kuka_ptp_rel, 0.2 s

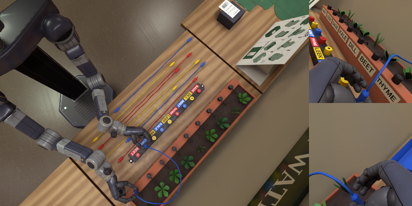R joints -4 54 -25 55 -25 -46 117, 797 -70 990, 77 47 -43, 54 -84 6, 19, tips 17 30 124, 25 65 126, 7 63 125, -10 42 58, -22 41 53. L joints -15 32 -10 78 -51 -63 128, 683 120 933, 88 -20 -43, -25 -97 -5, 20, tips 18 -29 124, 23 -65 126, 7 -64 125, -10 -42 58, -22 -41 53. Torso joints 532. Base. Camera 690 156 1932, -13 16 -98, 71 70 2

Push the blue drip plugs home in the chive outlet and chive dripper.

R: PTP_REL {A1 -0.87, A2 7.99, A3 0.51, A4 -5.52, A5 11.58, A6 -9.33, A7 -15.75}
R: GRIP(20.5)
R: SET_little({little_x 0.0, little_y -0.6, little_z 1.9})
L: PTP_REL {A1 -1.01, A2 7.53, A3 2.05, A4 -2.39, A5 8.02, A6 -10.74, A7 -14.03}
L: GRIP(20.4)
L: SET_thumb({thumb_x -0.6, thumb_y -1.2, thumb_z 0.0})
L: SET_middle({middle_x -1.0, middle_y 0.1, middle_z 1.0})
L: SET_ring({ring_x 0.1, ring_y 2.1, ring_z 0.2})
L: SET_little({little_x 0.0, little_y 0.6, little_z 1.9})
